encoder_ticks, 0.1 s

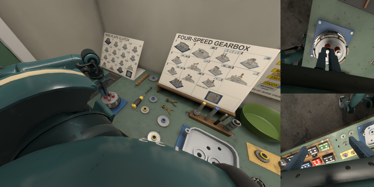R joints 120 -11 64 118 49 100 62, 190 -453 352, 0 0 -100, 0 100 0, 110. L joints 97 120 -100 132 -95 90 117, 210 462 100, -1 0 -100, 97 24 -1, 9. Torso joints 403. Base. Head 44 46. Camera 87 56 487, 50 48 -72, 69 -72 0
3409,1921,2779,3391,2605,3190,2757,110,3149,3410,913,3551,967,3068,3376,9,403,0,0,2048,2548,2574

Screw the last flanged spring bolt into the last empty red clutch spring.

3405,1920,2781,3396,2609,3188,2757,110,3146,3407,908,3549,962,3062,3052,0,405,0,0,2048,2548,2574
